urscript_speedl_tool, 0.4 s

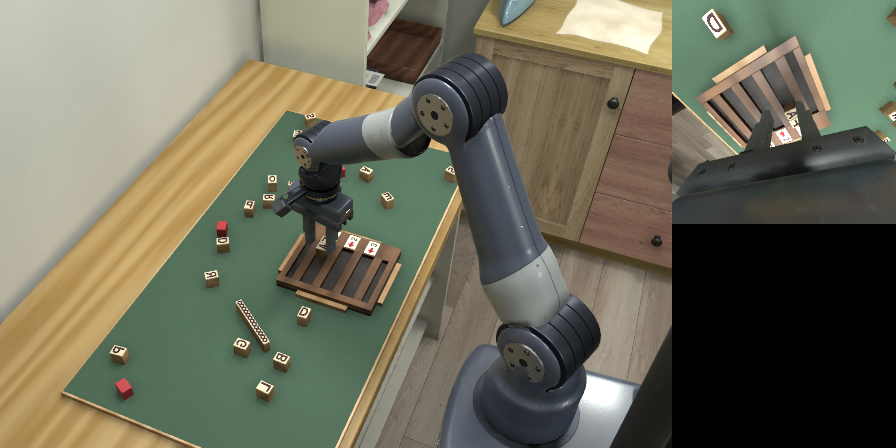R -22 996 977, 0 100 1, -83 0 56, 35. Base. Camera 1079, 0 70 72, 100 -1 0

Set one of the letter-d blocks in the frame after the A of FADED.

speedl(in_tool([0.131, -0.059, -0.004, 0.00, -0.01, 1.39]), a=5)
rq_move(175)
set_base([0.000, 0.000, 0.000])
